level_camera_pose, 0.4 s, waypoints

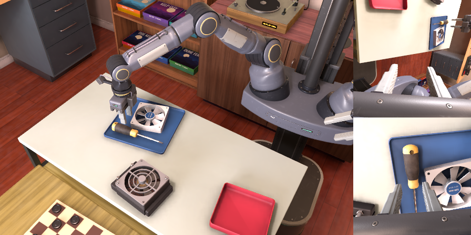R -186 862 847, 0 100 0, 37 0 93, 35. L 435 667 608, -63 68 37, -58 -73 35, 50. Base. Camera 963, 0 72 70, 100 0 0
R453716462500600500537500593035 L609667402437568537442427535050 B500500500

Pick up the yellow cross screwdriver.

R457731461500600500538500593035
